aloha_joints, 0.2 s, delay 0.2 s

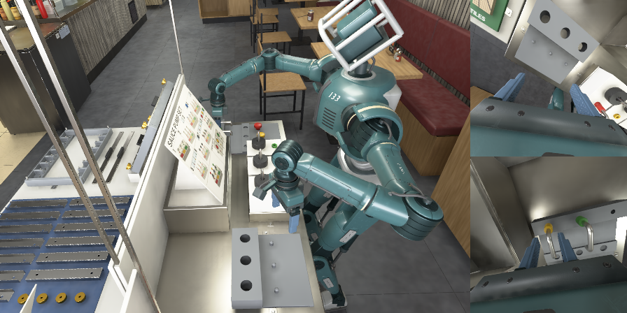R joints 92 42 -100 82 91 -80 40, 547 -249 134, 5 0 -100, -1 -100 0, 36. L joints 112 91 -96 121 -82 105 -129, 323 411 251, 0 1 -100, 35 -94 -1, 90. Torso joints 423. Base. Camera 418 992 913, 4 -79 -61, -100 0 -6
[1.957, 1.592, -1.669, 2.104, -1.433, 1.825, -2.258, 0.82, 1.607, 0.733, -1.744, 1.428, 1.581, -1.388, 0.702, 0.33, 0.423, 0.000, 0.000, 0.000]

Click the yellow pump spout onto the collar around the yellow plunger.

[1.953, 1.594, -1.673, 2.106, -1.437, 1.819, -2.259, 0.82, 1.531, 0.706, -1.782, 1.383, 1.547, -1.292, 0.686, 0.33, 0.425, 0.000, 0.000, 0.000]
